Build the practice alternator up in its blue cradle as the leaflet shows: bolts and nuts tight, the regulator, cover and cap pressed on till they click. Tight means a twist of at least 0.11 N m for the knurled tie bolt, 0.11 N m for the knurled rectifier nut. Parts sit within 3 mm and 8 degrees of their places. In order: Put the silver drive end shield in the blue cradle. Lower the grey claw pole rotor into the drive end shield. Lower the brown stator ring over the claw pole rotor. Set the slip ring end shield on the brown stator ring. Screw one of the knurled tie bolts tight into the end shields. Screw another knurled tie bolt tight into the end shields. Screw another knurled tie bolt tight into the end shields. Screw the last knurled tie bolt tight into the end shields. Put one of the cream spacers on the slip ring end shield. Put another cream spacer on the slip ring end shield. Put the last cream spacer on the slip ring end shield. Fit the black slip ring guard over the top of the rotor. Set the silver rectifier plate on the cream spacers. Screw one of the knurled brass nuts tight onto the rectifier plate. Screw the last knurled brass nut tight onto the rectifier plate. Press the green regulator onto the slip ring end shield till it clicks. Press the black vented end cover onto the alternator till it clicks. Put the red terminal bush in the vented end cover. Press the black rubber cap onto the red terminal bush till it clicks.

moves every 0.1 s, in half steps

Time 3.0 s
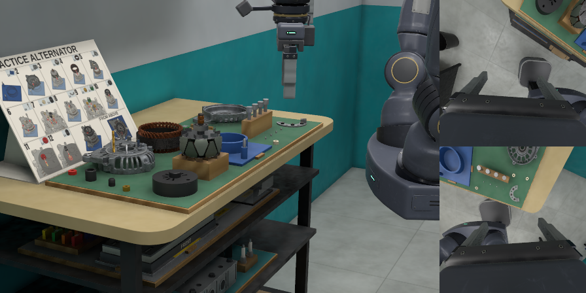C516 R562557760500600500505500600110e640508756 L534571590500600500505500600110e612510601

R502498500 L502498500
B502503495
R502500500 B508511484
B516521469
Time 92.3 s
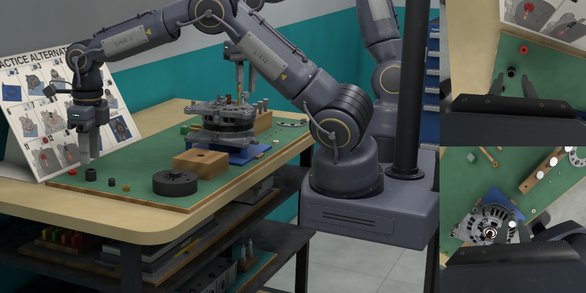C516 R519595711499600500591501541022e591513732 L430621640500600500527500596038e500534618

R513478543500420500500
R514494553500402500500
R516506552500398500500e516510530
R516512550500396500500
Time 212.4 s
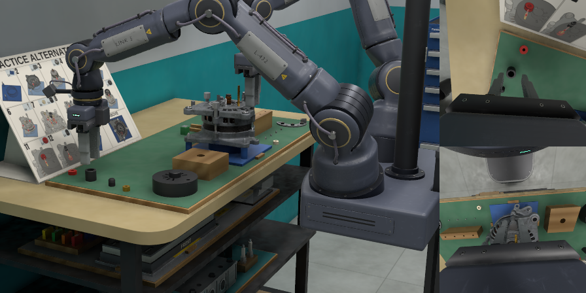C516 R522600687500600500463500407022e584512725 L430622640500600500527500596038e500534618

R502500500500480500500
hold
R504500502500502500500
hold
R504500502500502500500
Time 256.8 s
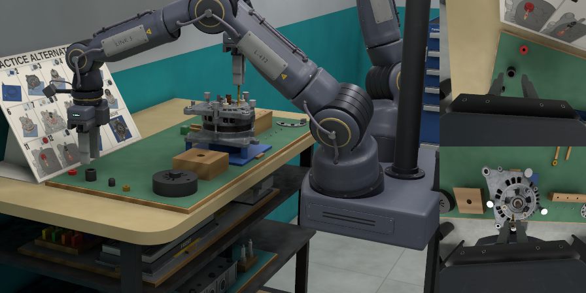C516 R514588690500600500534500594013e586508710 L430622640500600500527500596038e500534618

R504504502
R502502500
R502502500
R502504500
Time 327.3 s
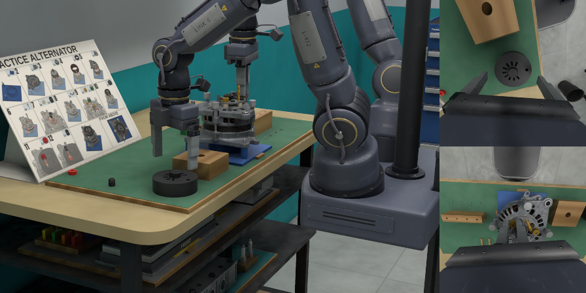C516 R516596698500600500463500407015e583515732 L478617623500600500567500425110e533512591

R502500502500594500500
R502502502500610500500
R502502502500612500500
R502502502500610500500
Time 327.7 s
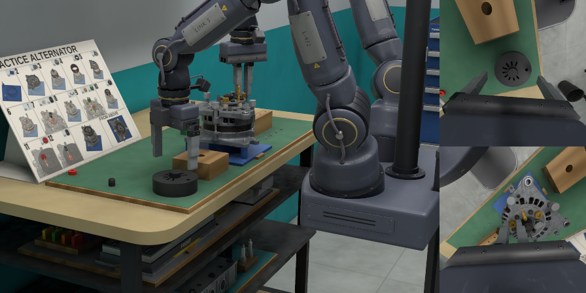C516 R516596698500600499407500463015e584513728 L478617623500600500567500425110e533512591

R502502502502614500500
R502502502502612500500
R502502502500612500500
R502502502500610500500
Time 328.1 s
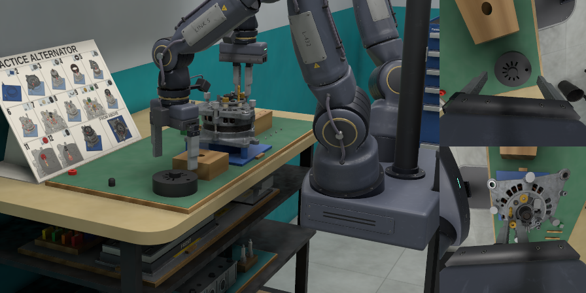C516 R516596698500600499410500543015e585511724 L478617623500600500567500425110e533512591

R504502502500612500500
R504502502500614500500
R504502502500614500500
R504502502500610500500
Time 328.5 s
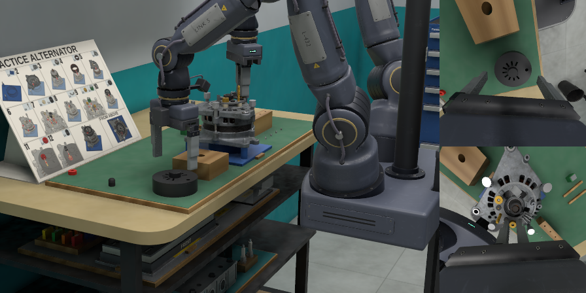C516 R516596698499600499472500596015e587509720 L478617623500600500567500425110e533512591

R504502502500610500500
R504502502500612498500
R504502502500610498500
R504502500500610500500
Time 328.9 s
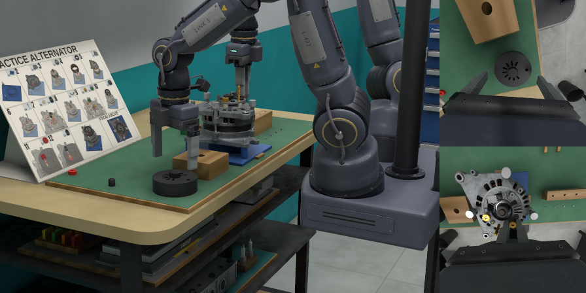C516 R516596698500600500553501585015e587508715 L478617623500600500567500425110e533512591

R504502500500610500500
R504502500500610500500
R504502500500612500500
R502502500500610500500
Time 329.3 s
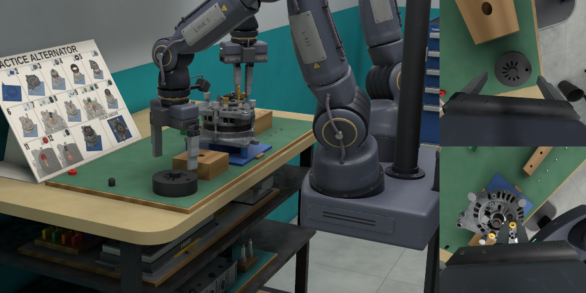C516 R516596698499600500598501518015e588507710 L478617623500600500567500425110e533512591

R502502500500612500500e498496466
R502502500500610500500
R502502500500612500500
R502502500500612500500
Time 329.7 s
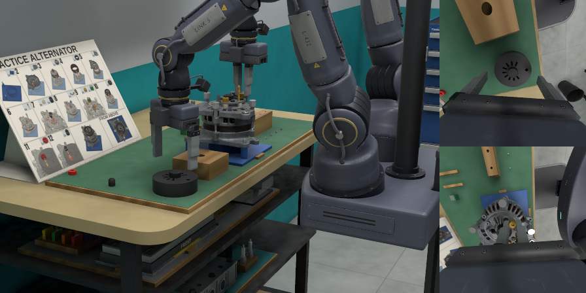C516 R516596698500600500580500440015e588507704 L478617623500600500567500425110e533512591

R502502500500606500514
R502502502500568500505
R502502502500520500500
R502500500500462500500
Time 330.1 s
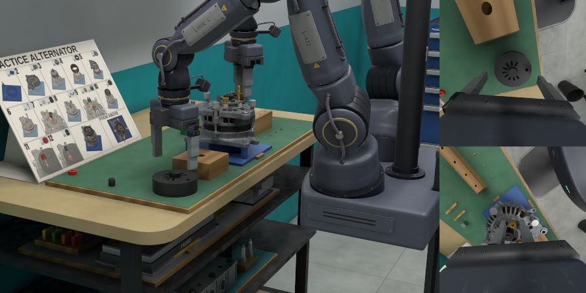C516 R516596698500600500554500416023e588506700 L478617623500600500567500425110e533512591

R502498500500414500500
R502498502500392500500
R504498502500388500500
R504498500500388500500
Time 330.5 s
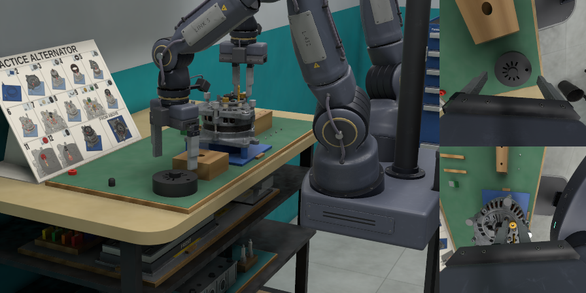C516 R516596698500600501598500480020e588507706 L478617623500600500567500425110e533512591

R502498500500390500500
R502498500498390500500
R502498500498390500500
R502498500500388500500
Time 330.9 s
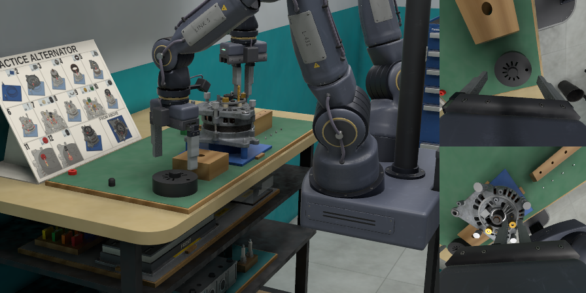C516 R516596698500600500581500558020e588507712 L478617623500600500567500425110e533512591

R502498500500390500500
R502498502500388500500
R504500502500388500500
R504500500500386500500
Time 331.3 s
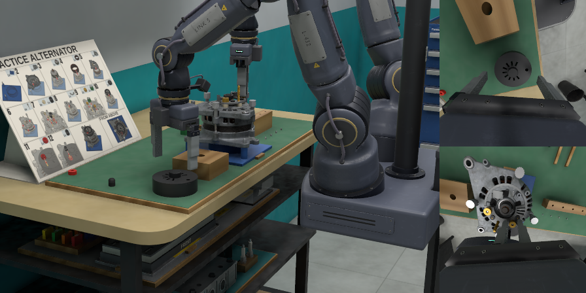C516 R516596698500600500511500599020e587509717 L478617623500600500567500425110e533512591

R502500500500390500500
R502498500500390500500
R502500500500390500500
R502500500500390500500
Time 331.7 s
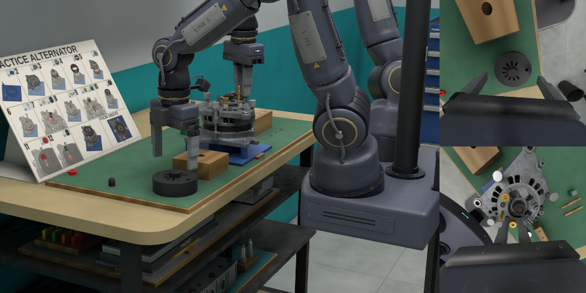C516 R516596698500600500434500575020e586510721 L478617623500600500567500425110e533512591

R502500502500386500500
R504498502500388500500
R504498500500388500500
R502498500500388500500
